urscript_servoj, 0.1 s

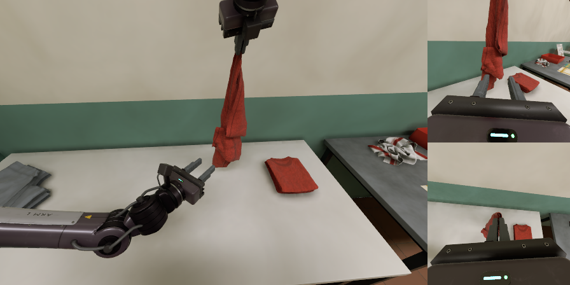R joints 146 3 -118 58 -73 27 129, 642 -39 579, 66 2 -75, 24 -96 18, 2. L joints 83 61 -122 136 40 -35 58, 490 52 277, 84 -53 -11, -53 -85 0, 42. Torso joints 738. Base. Head 3 39. Camera 141 6 660, 77 4 -63, 5 -100 0
servoj([2.5486, 0.0539, -2.0521, 1.0150, -1.2825, 0.4734, 2.2435]) # right
rq_move(249) # right
servoj([1.4454, 1.0672, -2.1359, 2.3760, 0.7025, -0.6104, 1.0151]) # left
rq_move(157) # left
set_torso([0.738])
set_base([0.000, 0.000, 0.0000])
set_head([0.0516, 0.6821])

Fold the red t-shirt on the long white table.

servoj([2.5493, 0.0544, -2.0515, 1.0165, -1.2830, 0.4719, 2.2452]) # right
rq_move(254) # right
set_base([0.000, 0.000, -0.0001])
set_head([0.0497, 0.6842])
